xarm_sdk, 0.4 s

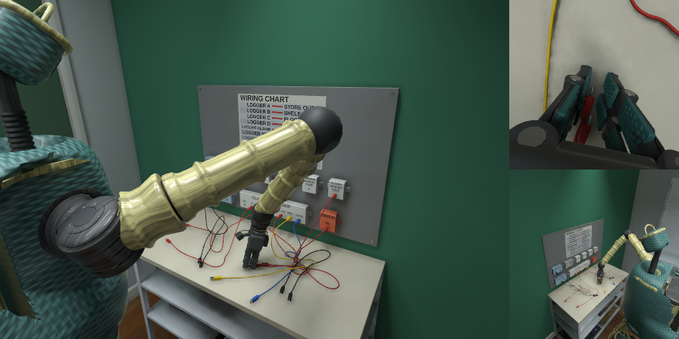R 612 -193 24, -13 20 -97, 84 55 0, 19. Camera -180 -747 766, 79 52 -34, 54 -84 -2
arm.set_servo_cartesian([612.1, -192.9, 24.4, 179.9, -13.9, 123.4])
arm.set_gripper_position(145)

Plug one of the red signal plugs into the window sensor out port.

arm.set_servo_cartesian([611.8, -192.9, 24.9, 179.9, -13.9, 123.4])
arm.set_gripper_position(0)
